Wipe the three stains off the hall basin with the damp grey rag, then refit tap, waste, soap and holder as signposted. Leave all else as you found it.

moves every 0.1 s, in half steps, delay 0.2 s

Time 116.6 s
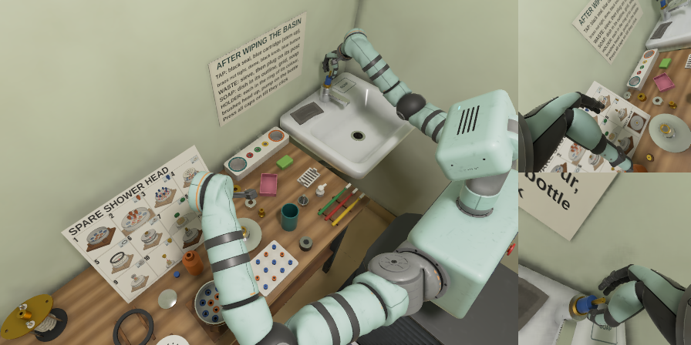C553 R564692517500600501460500592035t513516604i520562605m506563605e623681450 L468665351500600500540500408081t513510603i518411604m503410605e502648266

Rt500505500i500495500m500495500
Rt500504500i500495500m500495500
Rt500504500i500495500m500495500
R502498498t500504500i500495500m500495500
R502506500t500504500i500495500m500495500
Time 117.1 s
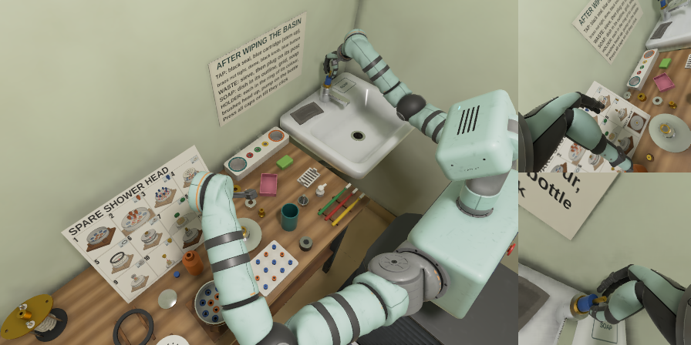C553 R565692516500600501460500592022t513522604i520556605m505556605e623682450 L468665351500600500540500408081t513510603i518411604m503410605e502648266

R502514500t500504500i500495500m500495500
R502518500t500504500i500495500m500495500
R500520500t500505500i500496500m500496500
R500526500498500500500t500505500
R500534502t500504499m500502501
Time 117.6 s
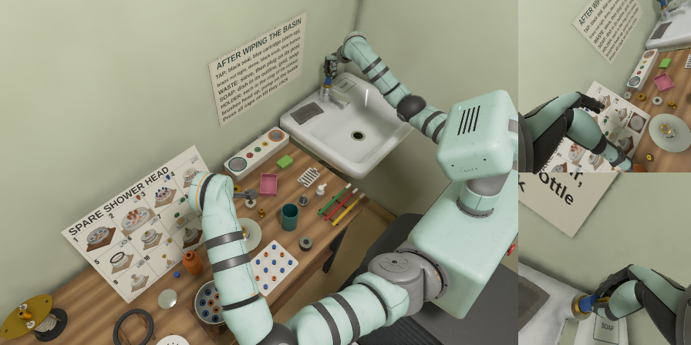C553 R564694517500600501460499592008t513526605i520548605m505546604e624683450 L468664351500600500540500408081t513510603i518411604m503410605e502648267

R502538504t501507498i499497499m500501500
R502536502t501508497
R504526500i499496498m500499500
Rt502509497m500499500
hold
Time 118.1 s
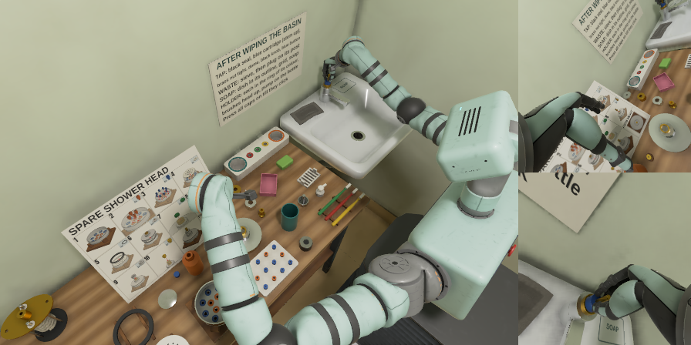C553 R564698517499600501460499592007t511529604i520549606m505546603e624685450 L468665351500600500540500408081t513510603i518411604m503410605e502649267

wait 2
R504498502t502506498i499497499m500502501
R504474500t501492501i500510501m501515503
R504448496500498502500t501476501i501523501m500529502
R505432484502496502500t500471501i500529500m500530501
R502440458502488500500m500521499
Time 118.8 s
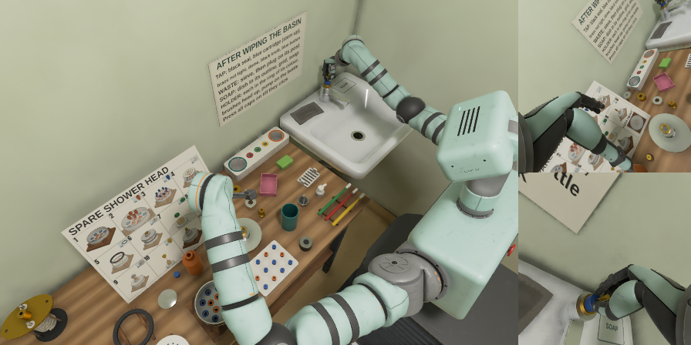C553 R564697517500600500460500592008t513529604i520550605m505549605e623683450 L467665351500600500540500408081t513510603i518411604m503410605e501649267

R497458436500478500500
R493480422500470500500
R490494409500466500500e506542490
R488504403498466500500e503544488
R484508401498468500500
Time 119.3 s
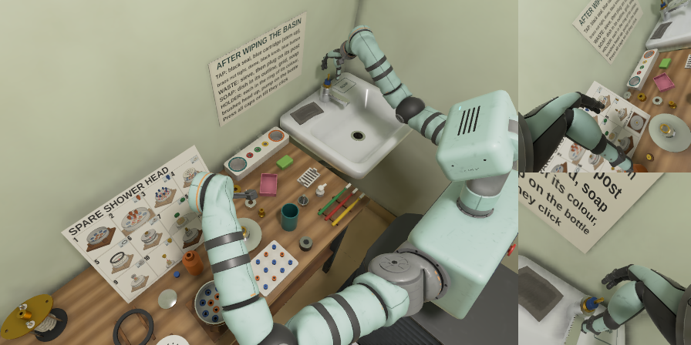C553 R563684505499600502446498584066t512501605i520579605m506579605e623685449 L468664351500600500540500408081t513510603i518411604m503410605e502648266

R474514399498472498500
R464518398496476498500
R452524398496480500500
R446526400498486500500
R442530403498490500500
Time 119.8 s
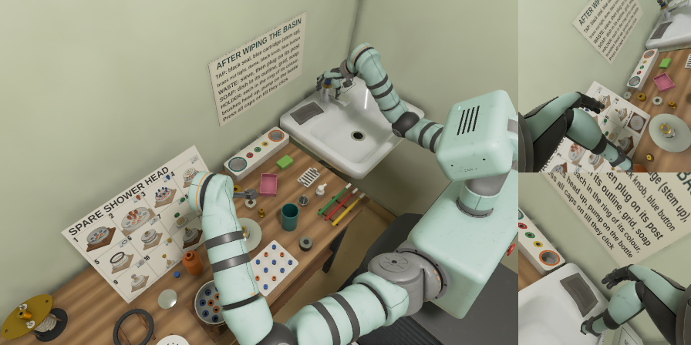C553 R555688475499600501424498565067t512500605i520579605m506579605e620698443 L468665351500600500540500408081t513510603i518411604m503410605e502649267

R438532407498492500500e456522458
R434532409
R432532411
R432534415
R432536415e465496468
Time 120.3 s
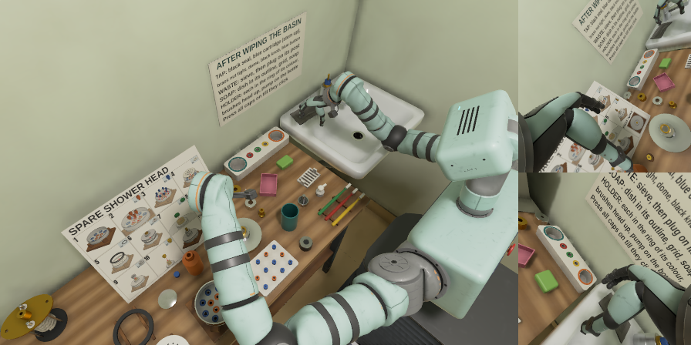C553 R539696452499600501420499560067t512500605i520579605m506579605e611703434 L467665351500600500540500408081t513510603i518411604m503410605e502648267

R435540419e473488483
R443542427e478480491
R456540444e484482497
R474536463e494484504
R489528481e500494506
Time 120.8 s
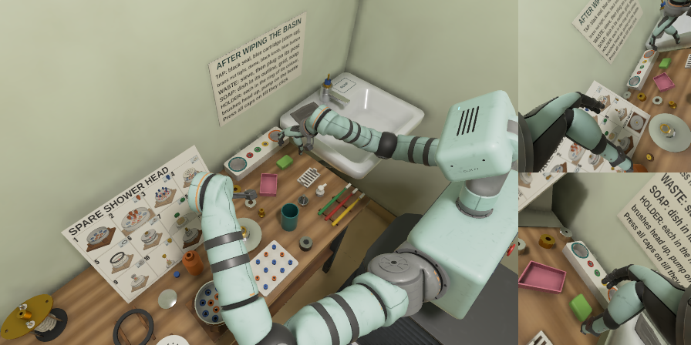C553 R518709427500600501420499560067t513500605i520579605m506579605e601700427 L467665351500600500540500408081t513510603i518411604m503410605e502648267

R498516496
R502508500
hold
hold
hold
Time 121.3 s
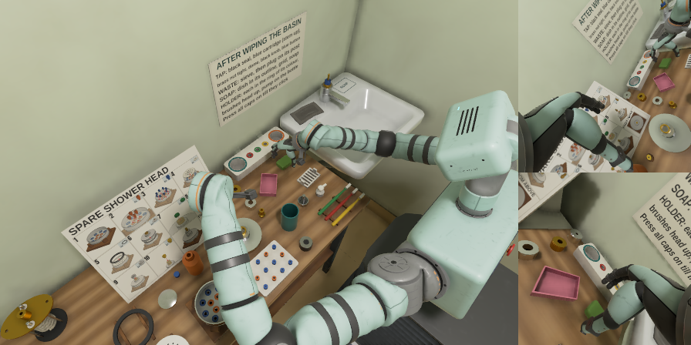C553 R515715424499600501420499560067t513500605i520579605m506579605e601700427 L468665351500600500540500408081t513510603i518411604m503410605e502649267

hold
hold
R504496502
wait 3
B504502500
B514508500
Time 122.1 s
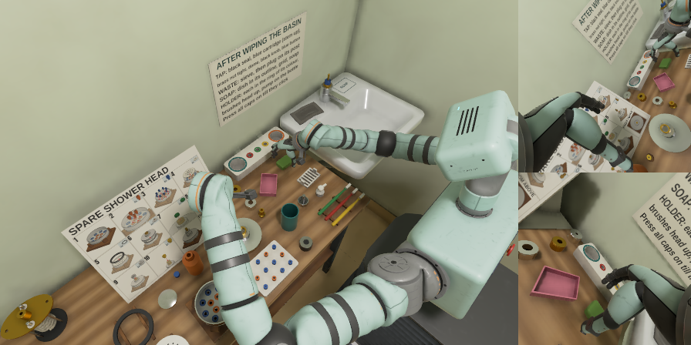C553 R515715424499600501420499559067t513500605i520579605m506579605e601700427 L467665351500600500540500408081t513510603i518411604m503410605e502649267

B527515499
B537521499
B540522499
B535519499
B523513499
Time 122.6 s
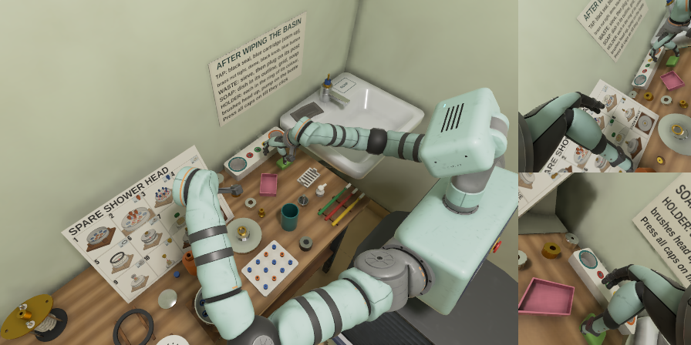C553 R501715429499600500420499560067t513500605i520579605m506579605e585700432 L454665356500600500540500408081t513510603i518411604m503410605e485649273

hold
hold
hold
hold
hold
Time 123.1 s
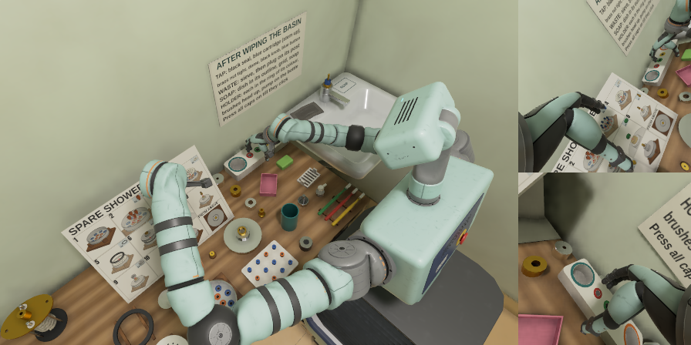C553 R493715431499600501420499560067t513500605i520579605m506579605e579701435 L445664358500600500540500408081t513510603i518411604m503410605e479648274

hold
hold
hold
hold
hold
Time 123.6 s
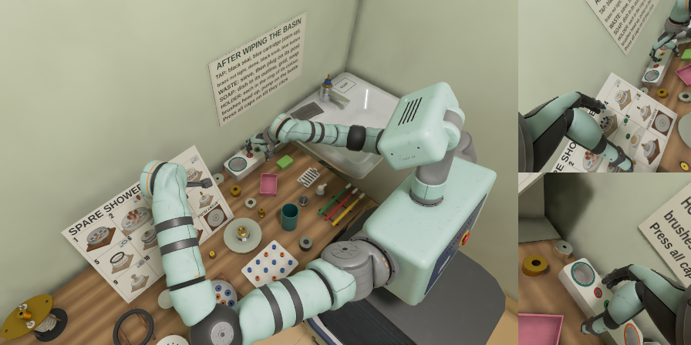C553 R492715432499600501420499560067t513500605i520579605m506579605e579700435 L444665359500600500540500408081t513510603i518411604m503410605e479649274

R492502492500494500500
R483504481500488500500
R473508467500480500500e486478497
R462512454500472500500e480472495
R452518446500466500500e471478481
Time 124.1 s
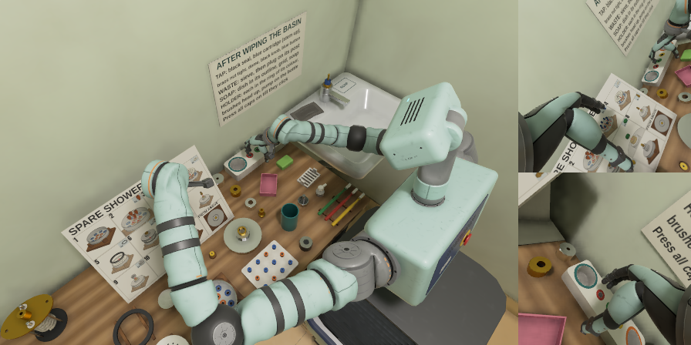C553 R491716430500600501417499556067t513500605i520579605m506579605e578700434 L445665359500600500540500408081t513510603i518411604m503410605e479649274

R447522440498462500500e465484466
R449524442498462500500
R452524446500464502500
R464526456500472502500
R475526469500480502500
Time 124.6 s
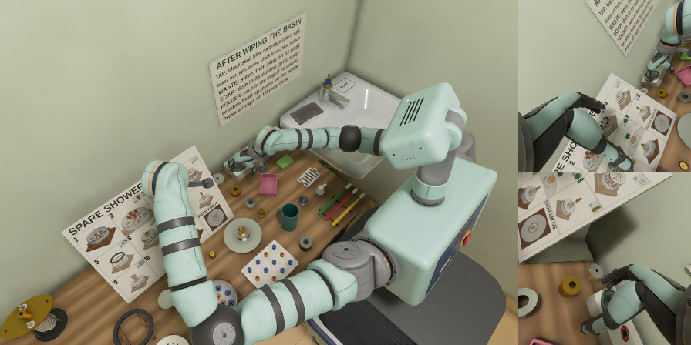C553 R477722415501600500404501528067t513500605i520579605m506579605e570694428 L445665359500600500540500408081t513510603i518411604m503410605e479649274

R489520483500488502500
R498514492
R502506496
hold
hold
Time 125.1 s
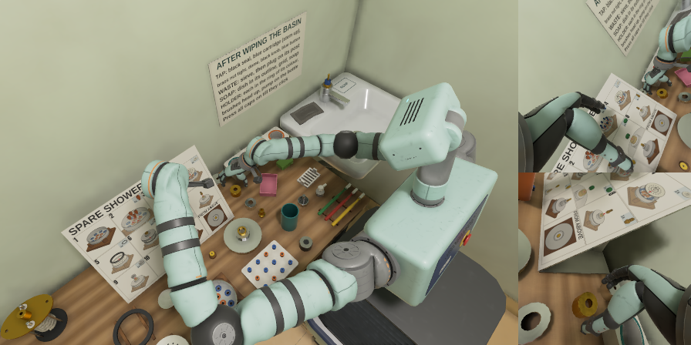C553 R470729408500600500401500511067t513500605i520579605m506579605e566693421 L445665359500600500540500408081t513510603i518411604m503410605e479649274

R504512498t500501500i500497500m500497500
R504526496t500504500i500495500m500495500
R504528496i500495500m500495500
R504526498t500504500i500495500m500495500
R504518500t500504500i500495500m500495500
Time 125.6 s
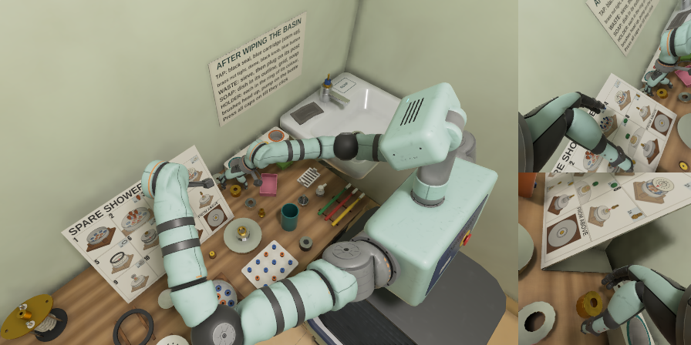C553 R471733407500600500401500511062t513502605i520576605m506576605e566696420 L445665359500600500540500408081t513510603i518411604m503410605e479649274

R504510500i500495500m500495500
R504504498t500504500i500495500m500495500
Ri500495500m500495500
Rt500503500i500495500m500495500
Rt500504500i500495500m500495500
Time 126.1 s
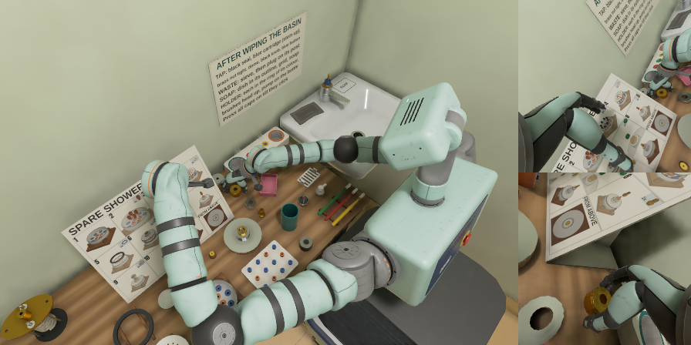C553 R471738407500600500401500511049t513507605i520568605m506569605e567697419 L445665359500600500540500408081t513510603i518411604m503410605e479649274

Ri500495500m500495500
Rt500504500i500495500m500495500
Rt500504500i500495500m500495500
Rt500501500i500495500m500499500
Rt500502500i500499500
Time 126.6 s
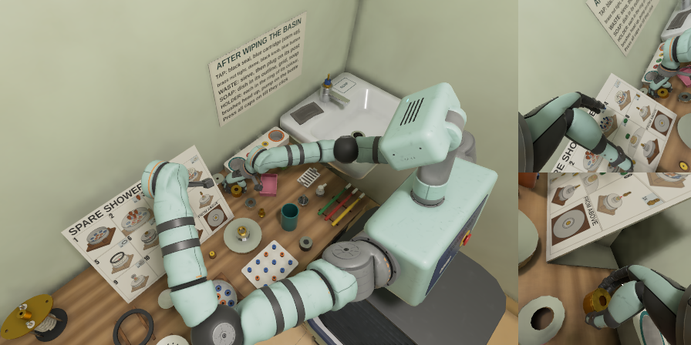C553 R471738407500600500401500511039t513511605i520561605m505562605e567697419 L445665359500600500540500408081t513510603i518411604m503410605e479649274

Rt501510499i499497499m500496499
Rt501518497i499494498m500492498
Rt502522495i499490497m499490496
Rm499490497
Rt501522495i499488497m500489496
Rm500489497
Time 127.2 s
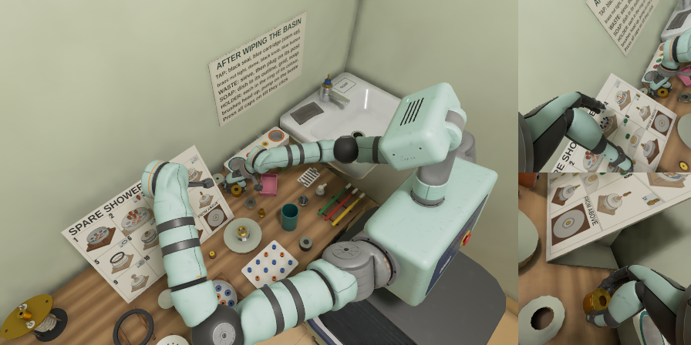C553 R471738407500600500401500511034t513514605i520559605m505561605e567697419 L445665359500600500540500408081t513510603i518411604m503410605e479649274

hold
hold
R504470500
R506440502
R516414509
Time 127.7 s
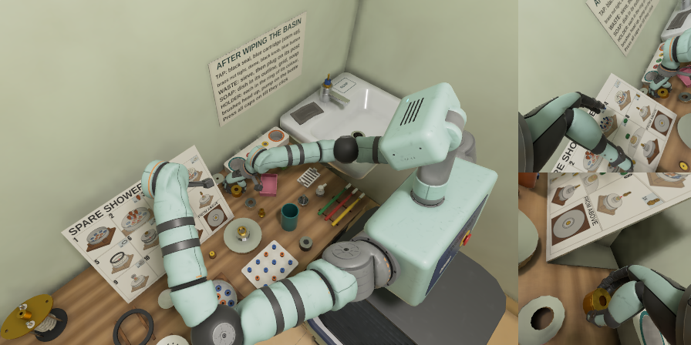C553 R471738407500600500401500511034t513513604i521559605m505560605e567697419 L445665359500600500540500408081t513510603i518411604m503410605e479649274

R529396517
R549392532e518468551
R566402545e535466570
R584420558
R595438566
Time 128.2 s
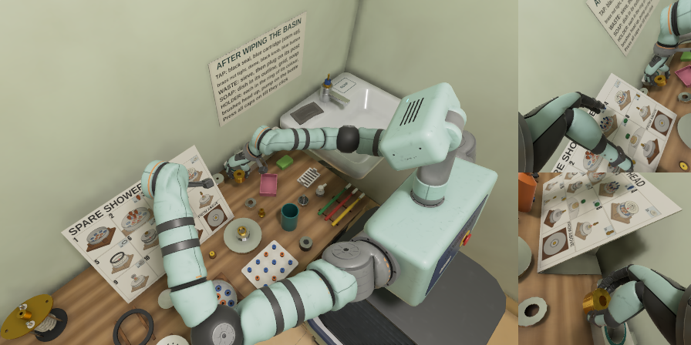C553 R476715411499600501401499512034t513513604i521559605m505560605e569691428 L445665359500600500540500408081t513510603i518411604m503410605e479649274

R599454570
R603466573
R603472577
R601474580
R598474584
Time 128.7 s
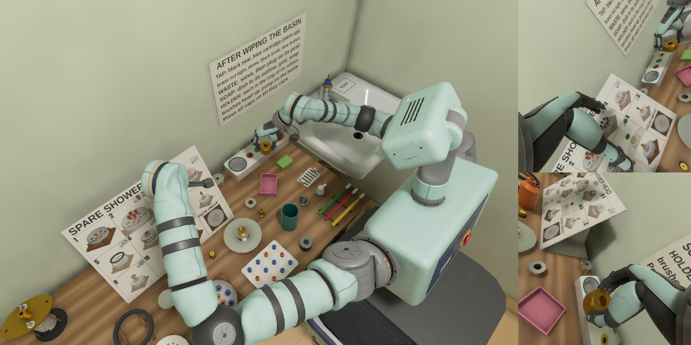C553 R504699431499600501401499511034t513513604i521559605m505560605e593689451 L445665359500600500540500408081t513510603i518411604m503410605e479649274

R594476590e587496536
R588476594e581496526
R584476598e575492521
R580476602e567488515
R574476603e556488510
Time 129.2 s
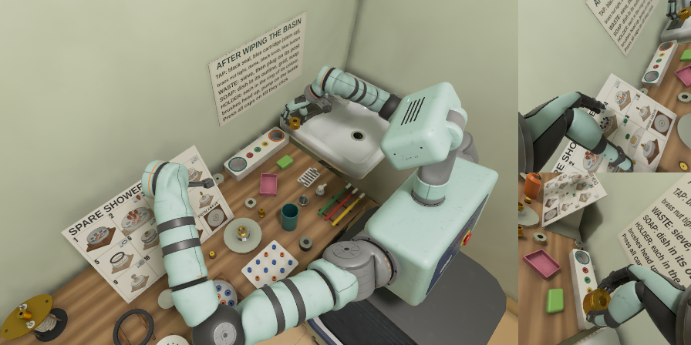C553 R529693455499600501401499511034t513513604i521559605m505560605e617687461 L445665359500600500540500408081t513510603i518411604m503410605e479649274

R569476607e544484508
R565478609e530484505
R563476611e518480505
R561478611e506476504
R559480609e494472506
